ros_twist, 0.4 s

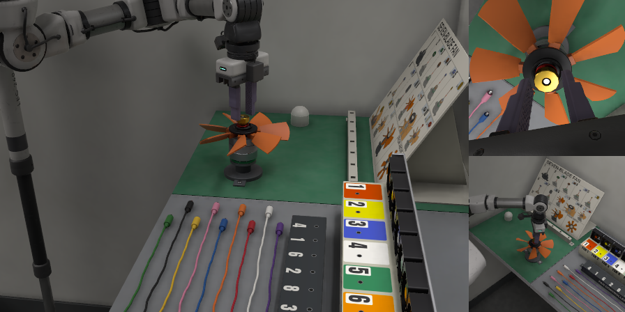R 723 22 966, 0 0 -100, 58 81 0, 33. Base. Camera 909 -1207 1437, -15 90 -42, 99 16 -1

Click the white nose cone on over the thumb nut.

twist: {linear: {x: 0.042, y: 0.121, z: 0.102}, angular: {x: 0.00, y: 0.00, z: 0.58}}
gripper: {position: 0.060}
cmd_vel: {linear: {x: 0.000, y: 0.000}, angular: {z: 0.000}}
